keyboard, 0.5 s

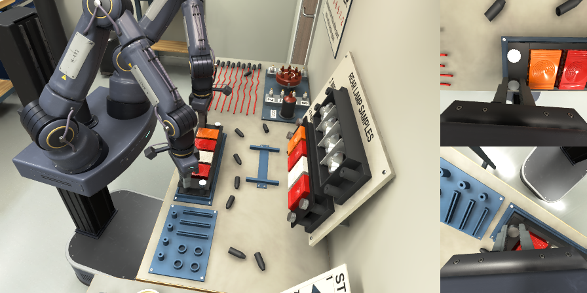R -91 703 623, 0 100 0, -47 0 88, 21. L -47 702 906, 1 100 0, -22 0 -97, 21. Base. Camera 773, 1 67 74, 100 -2 0

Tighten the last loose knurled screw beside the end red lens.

R> q21 z15 L> w1 q21 z15
